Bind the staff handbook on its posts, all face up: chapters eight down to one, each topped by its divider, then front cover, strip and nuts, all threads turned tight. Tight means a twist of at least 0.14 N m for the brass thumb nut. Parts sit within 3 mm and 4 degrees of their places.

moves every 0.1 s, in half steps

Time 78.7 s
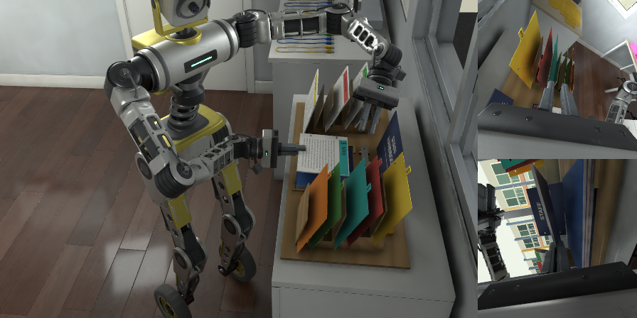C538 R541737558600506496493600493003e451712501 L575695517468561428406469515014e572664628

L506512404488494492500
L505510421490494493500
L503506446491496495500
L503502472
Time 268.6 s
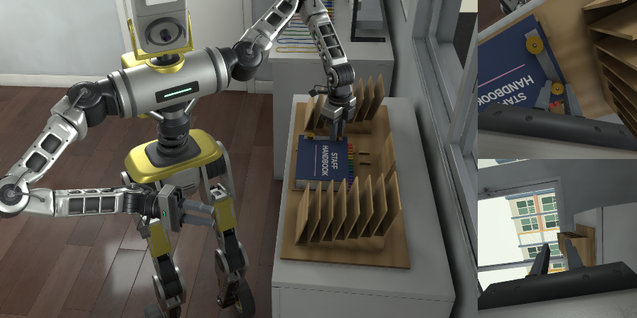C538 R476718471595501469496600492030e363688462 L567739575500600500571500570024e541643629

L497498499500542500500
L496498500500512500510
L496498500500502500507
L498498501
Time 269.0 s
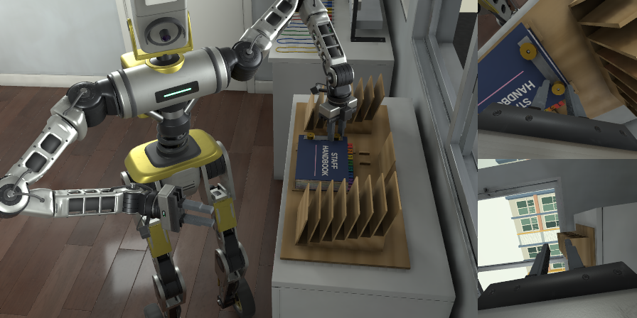C538 R476718471595501469496600492030e363688462 L566739575500600500583500556031e541643629

hold
hold
hold
L500500500500454500500e501508502
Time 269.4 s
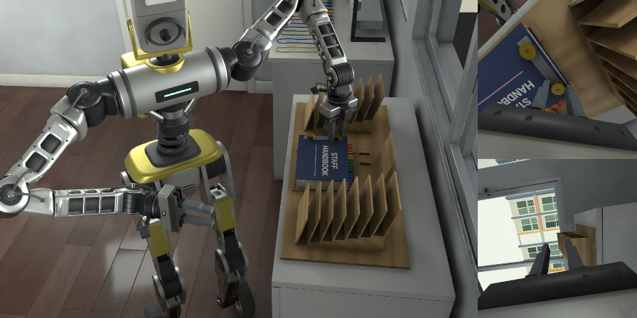C538 R476718471595501469496600492030e363688462 L566739576500600500580500560031e540643629

L500500500500410500500
L500500500500396500500
L500500500500394500500e500502500
L500500500500394500500
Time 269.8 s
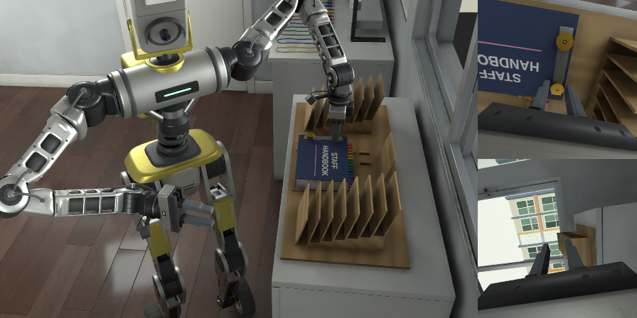C538 R476718471595501469496600492030e363688462 L566739576500600500513500599031e540644630

L500500500500394500500
L500500500500394500500e499502503
L500500500500394500500
L500500500500394500500
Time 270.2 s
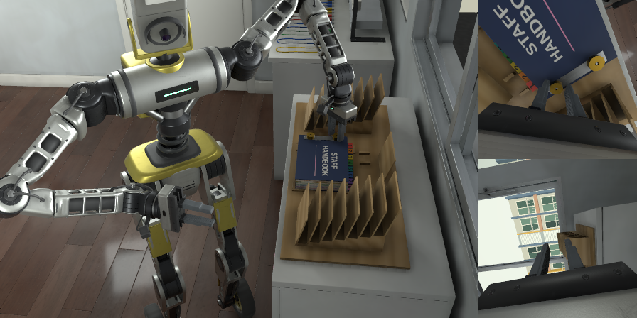C538 R476718471595501469496600492030e363688462 L566739576500600500437500577031e540644630

L499500498500394500500e500502500
L499500498500394500500
L500500500500392500500
L501500502500392500500e499502503
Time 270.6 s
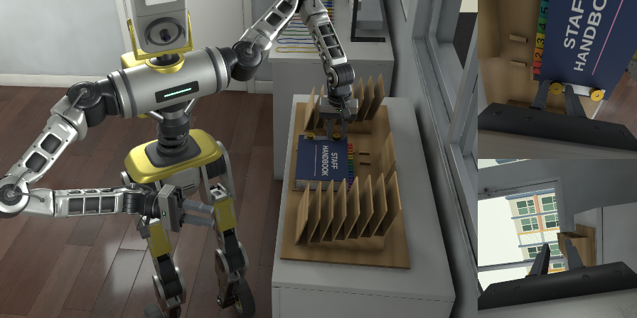C538 R476718471595501469496600492030e363688462 L566739576500600500400500506031e541644630

L500500500500394500500
L500500500500394500500
L500500500500394500500e498502501
L500500500500394500500
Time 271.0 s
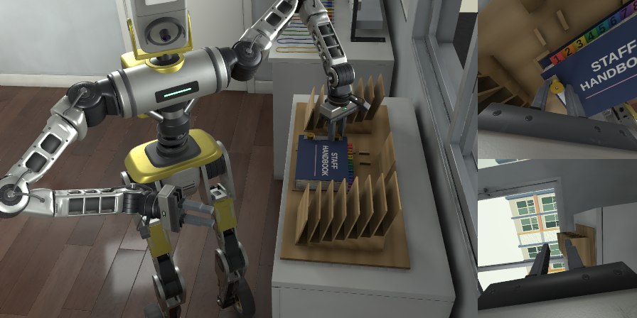C538 R476718471595501469496600492030e363688462 L566739576500600500427500432031e540644630

L500500500500402500500
L500500500500440500500
L500500500500478500500
hold
